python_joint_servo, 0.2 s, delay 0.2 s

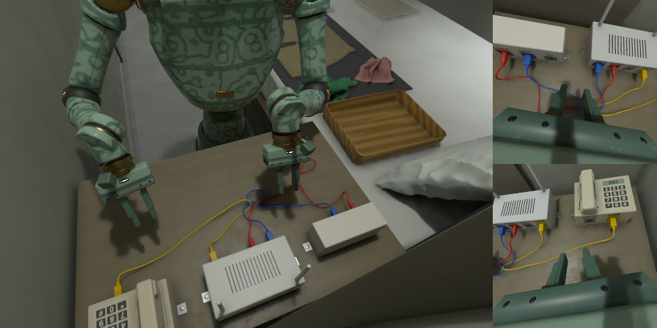R joints 22 35 -20 114 61 -90 38, 521 -240 139, 58 21 -79, 35 -94 0, 30. L joints 27 12 -35 114 44 -122 82, 491 121 129, 53 2 -85, 6 -100 1, 30. Torso joints 354. Base. Camera 799 -56 702, -57 12 -82, 17 98 2
right.servo_j([0.392, 0.615, -0.352, 1.992, 1.060, -1.567, 0.662])
right.gripper.move(0.030)
left.servo_j([0.465, 0.205, -0.605, 1.994, 0.772, -2.133, 1.430])
left.gripper.move(0.030)
torso.move(0.354)
base.move(0.000, 0.000, 0.000)

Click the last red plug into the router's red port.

right.servo_j([0.393, 0.614, -0.352, 1.987, 1.059, -1.564, 0.659])
left.servo_j([0.301, 0.431, -0.572, 2.252, 0.734, -1.997, 1.368])
